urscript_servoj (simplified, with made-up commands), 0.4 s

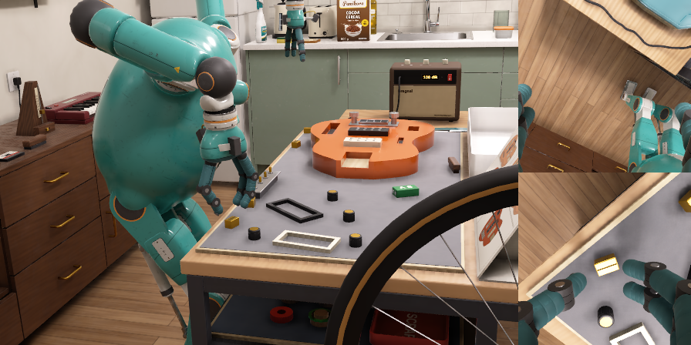R joints 91 137 -96 101 115 -69 -67, 245 -635 918, 4 4 -100, 70 71 5, 33, tips 0 -25 146, 12 24 147, -12 25 146. L joints 75 139 -48 122 -54 85 -57, 289 452 1055, 0 0 -100, 34 -94 0, 126, tips 0 75 145, 12 -74 147, -12 -74 147. Torso joints 419. Base. Camera 468 -1771 1324, -14 95 -29, 99 13 -4
right: servoj([1.5889, 2.3854, -1.6789, 1.7651, 2.0116, -1.1992, -1.1620])
right: rq_move(188)
right: set_thumb([0.000, -0.025, 0.146])
right: set_index([0.012, 0.024, 0.147])
right: set_middle([-0.012, 0.025, 0.146])
left: servoj([1.3048, 2.4265, -0.8374, 2.1333, -0.9351, 1.4804, -1.0021])
left: rq_move(0)
left: set_thumb([0.000, 0.075, 0.145])
left: set_index([0.012, -0.074, 0.147])
left: set_middle([-0.012, -0.074, 0.147])
set_torso([0.419])
set_base([0.000, 0.000, 0.0000])

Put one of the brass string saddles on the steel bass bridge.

right: servoj([1.5856, 2.3787, -1.6928, 1.7620, 2.0072, -1.1806, -1.1652])
right: set_thumb([0.000, -0.026, 0.145])
set_base([0.000, 0.000, 0.0001])
